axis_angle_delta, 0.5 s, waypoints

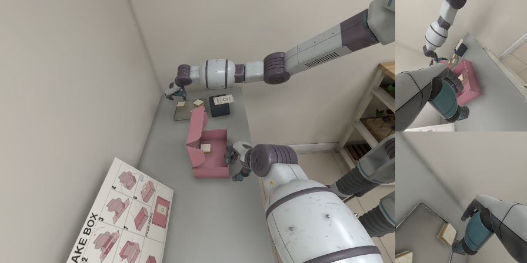R 891 -526 887, -3 -47 -88, 100 -7 0, 41, tips 21 16 153, 22 100 155, 8 54 93. L 536 38 950, 42 4 -91, -23 97 -6, 50, tips 22 -23 153, 30 -93 154, 6 -93 154. Base. Camera 515 432 1549, 21 -69 -69, -98 -13 -17

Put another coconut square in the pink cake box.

right position: -0.2 -0.9 -5.5; rotation: 0.00 0.09 -1.00 1.3; gripper: 4.1; thumb: 0.0 0.0 0.0; middle: 0.0 0.0 -0.1
left position: 0.0 0.0 0.0; gripper: 5.0; thumb: 0.0 0.0 0.0; index: 0.0 0.0 0.0; middle: 0.0 0.0 0.0
base: 0.0 0.0 0.0
